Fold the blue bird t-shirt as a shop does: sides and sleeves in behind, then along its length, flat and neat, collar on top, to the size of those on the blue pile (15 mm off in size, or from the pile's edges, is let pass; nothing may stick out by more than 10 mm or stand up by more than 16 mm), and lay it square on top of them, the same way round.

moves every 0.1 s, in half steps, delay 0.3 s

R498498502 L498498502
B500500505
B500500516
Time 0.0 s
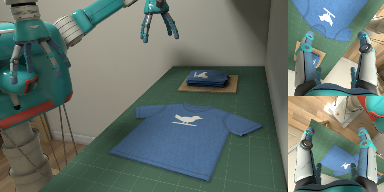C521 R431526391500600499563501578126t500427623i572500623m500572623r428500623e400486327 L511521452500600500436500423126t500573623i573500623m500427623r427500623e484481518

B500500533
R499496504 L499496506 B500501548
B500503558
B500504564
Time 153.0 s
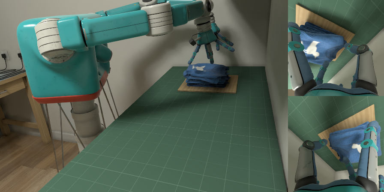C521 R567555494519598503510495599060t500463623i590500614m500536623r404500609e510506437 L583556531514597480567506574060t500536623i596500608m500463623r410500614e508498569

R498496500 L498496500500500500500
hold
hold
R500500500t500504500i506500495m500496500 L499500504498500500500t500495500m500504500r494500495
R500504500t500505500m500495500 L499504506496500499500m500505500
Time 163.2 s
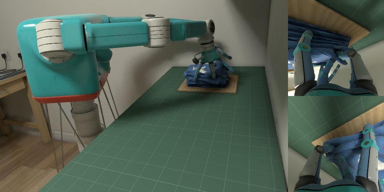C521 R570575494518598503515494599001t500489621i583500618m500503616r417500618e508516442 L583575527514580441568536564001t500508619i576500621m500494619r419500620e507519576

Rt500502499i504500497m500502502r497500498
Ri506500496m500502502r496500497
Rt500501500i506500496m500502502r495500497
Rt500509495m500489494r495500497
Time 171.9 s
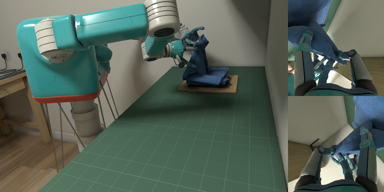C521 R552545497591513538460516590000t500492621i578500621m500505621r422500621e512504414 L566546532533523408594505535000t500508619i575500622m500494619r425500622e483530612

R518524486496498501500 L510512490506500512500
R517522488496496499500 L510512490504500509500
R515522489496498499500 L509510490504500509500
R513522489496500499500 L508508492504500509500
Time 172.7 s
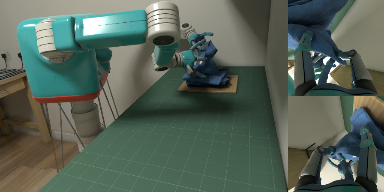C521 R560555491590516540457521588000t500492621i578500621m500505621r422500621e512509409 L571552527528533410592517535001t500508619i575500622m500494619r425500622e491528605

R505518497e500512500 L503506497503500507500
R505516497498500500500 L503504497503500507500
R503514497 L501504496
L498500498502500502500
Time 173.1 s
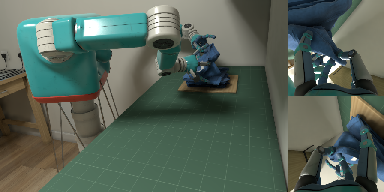C521 R563561490590517540457523587000t500492621i578500621m500505621r422500621e512511409 L573555525526538411591521536001t500508619i575500622m500494619r425500622e493527602

R500500500
hold
hold
R498496500
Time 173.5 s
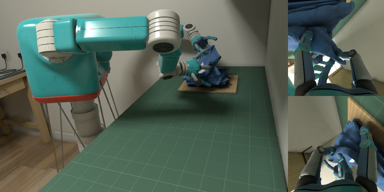C521 R564564489590518540457524587000t500492621i578500621m500505621r422500621e512513409 L573557524525540412590524536001t500508619i575500622m500494619r425500622e494526601

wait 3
R500496502
R501496504 L498496502498498500500
R501496506 L500496502
R500494508 L500496502
R502494509
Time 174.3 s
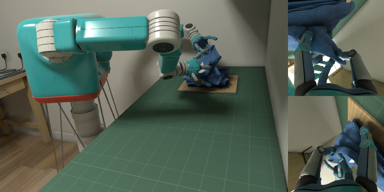C521 R564564489590518540457524587000t500492621i578500621m500505621r422500621e512513409 L573556524525540412590524536001t500508619i575500622m500494619r425500622e494526601

R502494509 L500496502
R502492511
R504492511 L500494502
R504490509 L500494502
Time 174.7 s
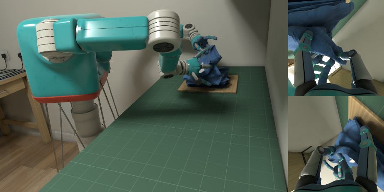C521 R565564491590518540457524587000t500492621i578500621m500505621r422500621e512513411 L574556525525539412590524537001t500508619i575500622m500494619r425500622e494526601

R502490509 L499494504
R502488509 L499496504
R502486509 L500496502
R502486509 L500496502
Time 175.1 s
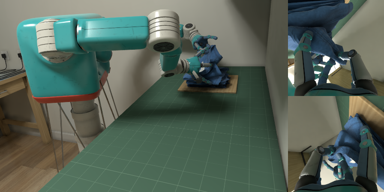C521 R566563493590518540457524587000t500492621i578500621m500505621r422500621e512513412 L574556525525539412590524537001t500508619i575500622m500494619r425500622e494526601

R502486509 L502494502
R502488509 L501494504
R502488511
R502488511 L500496502
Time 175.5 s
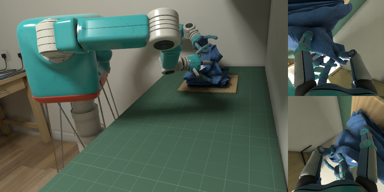C521 R567561495590518540457524587000t500492621i578500621m500505621r422500621e512512414 L574556526525539412590524537001t500508619i575500622m500494619r425500622e494526601

R502488511 L499496504
R504490511e500488510 L500494502
R504492509 L500496502
R502494511 L500496502
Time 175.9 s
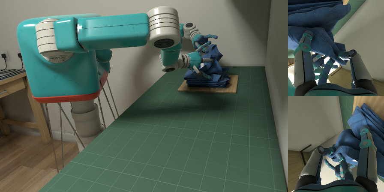C521 R568559497590518540457524587000t500492621i578500621m500505621r422500621e512511415 L575555527525539412590524537001t500508619i575500622m500494619r425500622e494526601

R502496511 L500496502
R504496509 L500494502
R502496509
R502498509 L499496504
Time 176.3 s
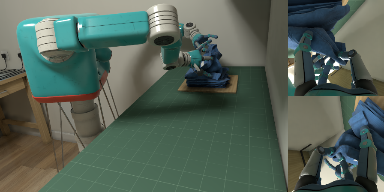C521 R569558500590518540457524587000t500492621i578500621m500505621r422500621e512510418 L575555527525539412590524537001t500508619i575500622m500494619r425500622e494526601

R502498509
R500498508 L500496502
R501496506
hold
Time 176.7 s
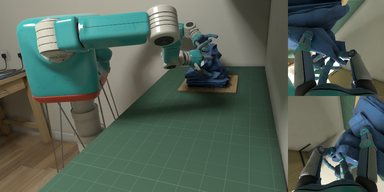C521 R570558502590517540457524587000t500492621i578500621m500505621r422500621e512510420 L575555528525539412590524537001t500508619i575500622m500494619r425500622e494525601

hold
hold
hold
R498496500499500504500 L498498500500502500500
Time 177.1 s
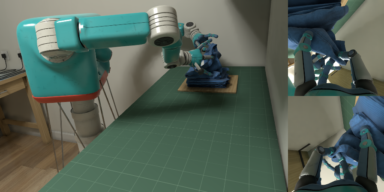C521 R571558503590518540457524587000t500492621i578500621m500505621r422500621e512511421 L575554528525539412590524537001t500508619i575500622m500494619r425500622e494525601

R498494500498500508500
R498492500496500509500 L500498500502502498500
R498492498496500509500 L498498500503502497500
R498494498497500512500 L498500498503502497500
R498494498497500512500
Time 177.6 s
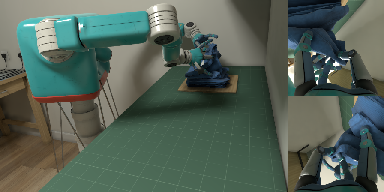C521 R571557503589522540456523587000t500492621i578500621m500505621r422500621e512510421 L576555528525539411590524536001t500508619i575500622m500494619r425500622e495525600

R498492498497500514500 L500498498502502498500
R498494498497500514500 L500500500503502497500
R501494496497498514500 L498500500503500497500
R501494496496498516500 L498500498503500497500
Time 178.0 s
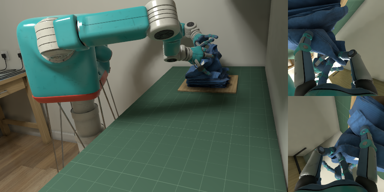C521 R571557503587529539454521586000t500492621i578500621m500505621r422500621e512506420 L576555527524541412591522535001t500508619i575500622m500494619r425500622e495525600

R501494496498498516500 L500498498503502497500
R501496496498498516500 L500500498503502497500
R501496494498498518500 L500500498503502497500
R501498494498496518500 L498500498503502497500
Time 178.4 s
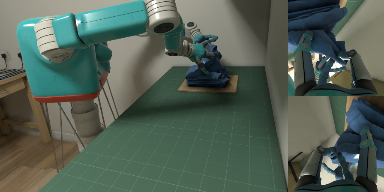C521 R571556502582541539451517585000t500492621i578500621m500505621r422500621e512501419 L576556527524542413592519535000t500508619i575500622m500494619r425500622e495525600

R501504494500496518500 L498500498503502497500
R501508494499496520500 L499500496503502497500
R504512493499496520500 L500500498505502497500
R504516493500496518500e497484512 L500500498505502497500
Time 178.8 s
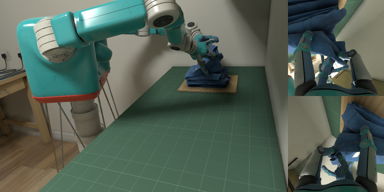C521 R571557501575552541447511584000t500492621i578500621m500505621r422500621e511497418 L576557527524543413593516534000t500508619i575500622m500494619r425500622e496525599

R504518493502496519500e497486512 L498500498503502497500
R501516494502496519500e498492508 L498500498503502497500
R501508496501498513500
hold
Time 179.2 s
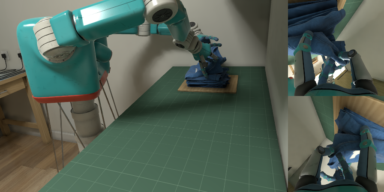C521 R572561499565562543444503582000t500492621i578500621m500506621r422500621e511493419 L577558526524545414594513533000t500508619i575500622m500494619r425500622e496525598

hold
hold
hold
R498506498502500509500 L498500500503502497500
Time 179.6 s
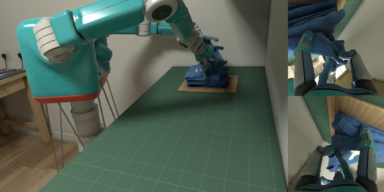C521 R572563499560567544443497582000t500492621i578500621m500506621r422500621e510492420 L577558526524546414594511532000t500508619i575500622m500494619r425500622e497525598

R501514496504498517500
R503514495508500520500 L500500498503502497500
R504514493510502521500 L500500498503502495500
R504516493509504523500 L501500496503502495500
R504516493509506523500 L500500498505502497500
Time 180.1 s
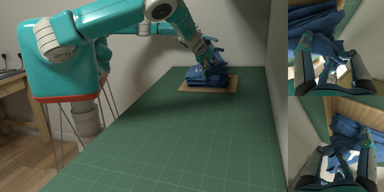C521 R572565498556569545443494582000t500492621i578500621m500506621r422500621e510491421 L577558526524547415594509532000t500508619i575500622m500494619r425500622e497525598

R502512492510506521500 L500500498505504497500
R500510492510506519500 L498500498
R497508493509506516500 L498500498503502497500
R495508493507506514500 L500500498503502497500
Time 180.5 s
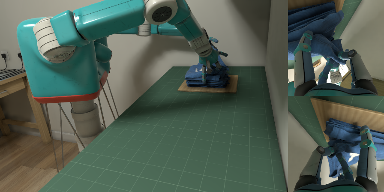C521 R573568497546574549447479582000t500492621i578500621m500506621r422500621e511495420 L577559525524548416595506531000t500508619i575500622m500494619r425500622e497525597

R498504491509510514500 L500498498503502497500
R496504491511514515500 L498498498503502497500
R495504493511514515500 L498500498503502497500
R494504492511514515500 L498500498503502497500
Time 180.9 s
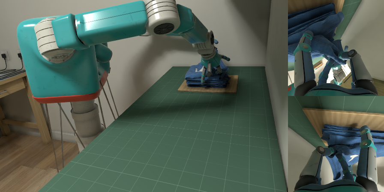C521 R573572496537577553455465582000t500492621i578500621m500506621r422500621e512502416 L578560525523550417596503529000t500508619i575500622m500494619r425500622e498525596

R494502490511516515500 L500500498
R494500490513518515500 L500498498502502498500
R494500490511516513500 L498498500502502498500
R496500491510516510500 L498498500503502497500
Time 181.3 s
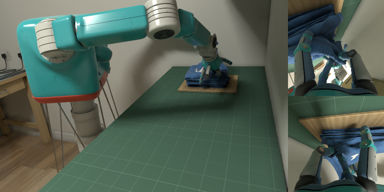C521 R573573494534576555466455583000t500492621i578500621m500506621r422500621e512505413 L578561525523551417596500527000t500508619i575500622m500494619r425500622e498524595

R495498493510516510500e498494491 L500500500
R495496495508512510500
R497496495505506505500 L498498500
R498498498502502502500
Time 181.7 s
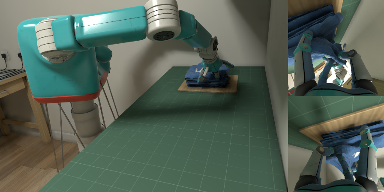C521 R572574492533575557482445582000t500492621i578500621m500506621r422500621e512505410 L578561524523552418597499526000t500508619i575500622m500494619r425500622e499524595

hold
hold
hold
L500500500502502498500
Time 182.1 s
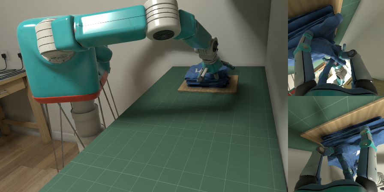C521 R571574491533574558492441580000t500492621i578500621m500506621r422500621e511505409 L578561524523552418597498526000t500508619i575500622m500494619r425500622e499524594

L502502498507504497500
L503502497507504497500
L501504494506502499500
L503506497506502499500
L503506497508502500500
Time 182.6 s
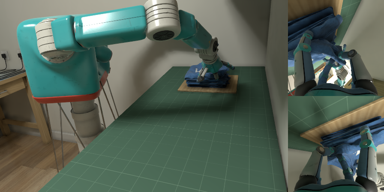C521 R571574491533574558492441580000t500492621i578500621m500506621r422500621e512505409 L579562524523554419597496524000t500508619i575500622m500494619r425500622e499524593

L503506497508502502500
L503506497508500502500
L505508497508500502500
L505510497509500504500
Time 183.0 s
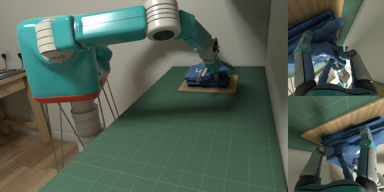C521 R571574491533574558492441580000t500492621i578500621m500506621r422500621e512505409 L580564523521558421597495522000t500508619i575500622m500494619r425500622e501523591

L503512497509498506500
L504512499508494508500
L504512499510494509500
L504512499510494509500
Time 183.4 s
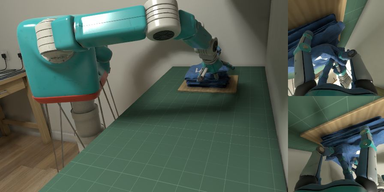C521 R571574491533574558492441580000t500492621i578500621m500506621r422500621e512505409 L581567523520563425597496522000t500508619i575500622m500494619r425500622e503522587

L504512499508494508500
L504510501505494507500
L502506502503494507500
L501504504500492508500
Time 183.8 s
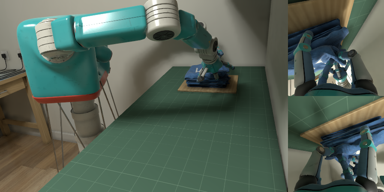C521 R571574491533574558492441580000t500492621i578500621m500506621r422500621e512505409 L582570523518570431597500526000t500508619i575500622m500494619r425500622e504521583

L503504505498490510500
L503504505497490512500
L503504507497488514500
L503502507497486514500
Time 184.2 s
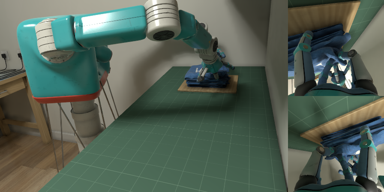C521 R571574491533574558492441580000t500492621i578500621m500506621r422500621e512505409 L583573523517572433595506531000t500508619i575500622m500494619r425500622e505521580

L503500507497486514500
L503498507497486514500
L503498507495488513500
L501498506495490511500
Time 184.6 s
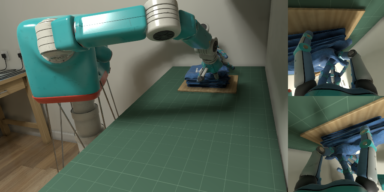C521 R571574491533574558492441580000t500492621i578500621m500506621r422500621e512505409 L584574525516572433591516539000t500508619i575500622m500494619r425500622e506522577

L499498504499494506500
hold
L498496500
hold
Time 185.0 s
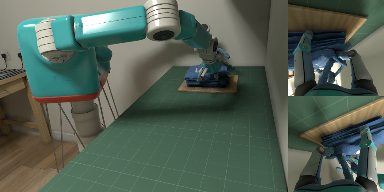C521 R571574491533574558492441580000t500492621i578500621m500506621r422500621e512505409 L585575526515572432585525546000t500508619i575500622m500494619r425500622e507523575

Rt500527477m500464461 Lt500477481i501500500m500532468
Rt500520485i505500497m500472474r495500497 Lt500483488i506500497m500525479r494500497
Rt500504496i510500494m500493493r490500494 Lt500498498i512500494m500506496r486500492
Rt500491501i516500489m500511501r484500489 Lt500509503i515500492m500489503r483500490
Rt500489502i514500490m500514502r486500490 Lt500511504i512500493m500486504r485500490
Rt500488503m500516503 Lt500512504i511500492m500485505r490500492
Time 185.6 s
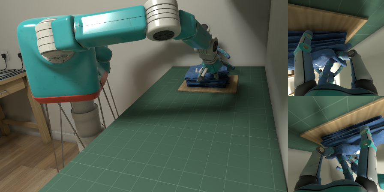C521 R571574491533574558492441580000t500492621i578500621m500506621r422500621e512505409 L585575526515572432584527547001t500508619i576500621m500494619r424500621e506523575

Rt500494502i505500495m500509502r495500496 Lt500506502m500492503r494500495
Rt500498501m500503501 Lt500501500m500498501
Rt500496500m500504500 Lt500503500i503500498m500497500
R496496499m500504500 L498496502m500496500
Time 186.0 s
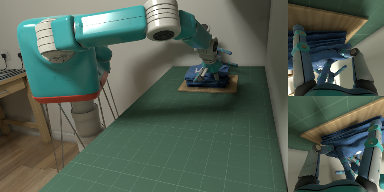C521 R571574491533574558492441580021t500483622i594500611m500516622r406500611e512505409 L585575526515572432584527547021t500518623i591500613m500483622r407500611e506523575

R497494497t500496500i500500501 L497494503t500503500m500497500
R495490495m500503500 L497490505t500503500m500496500
R493486494i500500501 L496488507i502500498
R492482490t500499500 L495484511
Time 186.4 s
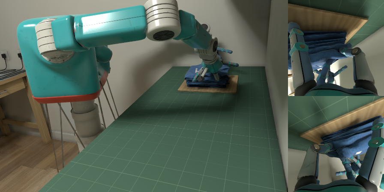C521 R571574491533574558492441580031t500478623i596500608m500522623r404500609e511505409 L585575526515572432584527547030t500522623i595500609m500479623r403500608e506523575

R492480488t500497500m500503500e496478491 L494480515t500502500m500497500e497496512
R491480488498502502500 L495478513506498499500e498480518
R490480490495502503500i501500499 L493478513515498499500
R490480490493502505500 L493478513516498500500
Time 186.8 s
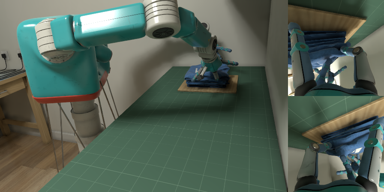C521 R570572490533574558492441580035t500476623i596500609m500524623r404500609e511503407 L585573528515572432584527547036t500525623i595500610m500475623r403500608e506522577

R492476492493502505500t500496500m500504500 L493474511516498500500t500504500m500497500
R487480493493502505500t500487500m500512500 L491476510516498500500t500512500m500489500
R487480495493502505500t500480500m500520500 L491476510516498500500t500520500m500481500
R488478497493502505500t500475500m500526500 L490476508516498500500t500525500m500475500
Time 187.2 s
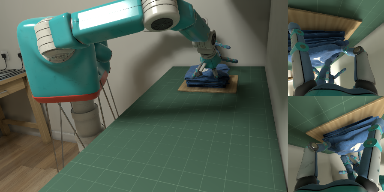C521 R569568487532577556494443582040t500473623i595500610m500527623r404500609e510497406 L584569531516577439584522550039t500526623i595500610m500473623r403500608e505516581

R488480497493504505500t500481500m500521500 L490476508515498499500t500520499m500478499
R490486498495502503500 L491484504508500500500
Lm500493499
Lt500502500
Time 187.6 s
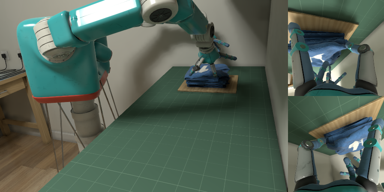C521 R566564486530581551498447585076t500455624i595500610m500544623r404500609e509492407 L582564533517585449583515554073t500544624i595500610m500458624r403500608e505509584

hold
hold
R494490501498500502500 L494486501508500500500
R489482502495502505500 L489478504516498500500
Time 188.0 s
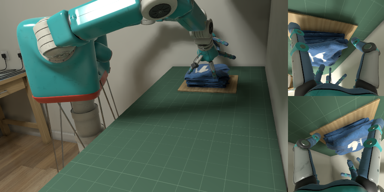C521 R565563485529582549499449586099t500444624i595500610m500556623r404500609e509490407 L581563534517586453583513554099t500556623i595500610m500444623r403500608e504507584

R485478503492502506500 L486472507518498500500
R483480502493502505500e494474515 L484472507516498500500
R483480502493502505500 L485472505516498500500
R481480504493502505500 L485472505516498500500
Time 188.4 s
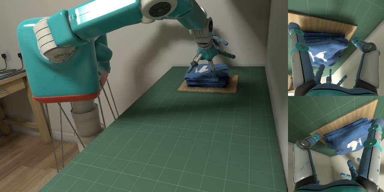C521 R564561485528584547501451587100t500443623i595500610m500557623r404500609e509489408 L580561534517589458583510555100t500557623i595500610m500444623r403500608e504504584

R478482505493502505500 L483470502516498500500
R478482505493502505500 L481470502516498500500
R478482507493502505500 L479470501516498500500
R478480507493502505500 L479470501516498500500
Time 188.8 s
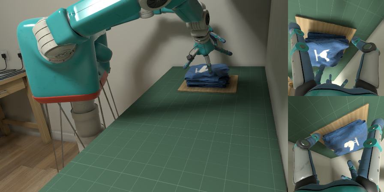C521 R561557486526587542504456590100t500443623i595500610m500557623r404500609e507483410 L577555536518594470582503557100t500557623i595500610m500444623r403500608e503496585

R477482509492502506500 L480468499516498500500
R477482511493502505500 L478468499516498500500
R475482513493504505500 L476468499516500500500
R472482514493504505500 L476468499516500500500
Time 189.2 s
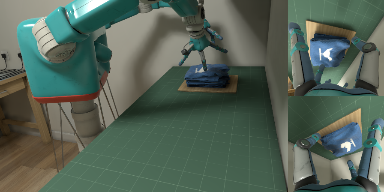C521 R556554487523590536507461592100t500443623i595500610m500557623r404500609e506479413 L573550537519597482581495558100t500557623i595500610m500444623r403500608e502489584

R472482514493502505500 L476468497516498500500
R474484515493502505500 L477468495515498499500
R484490509 L484480496508498500500
L492492500
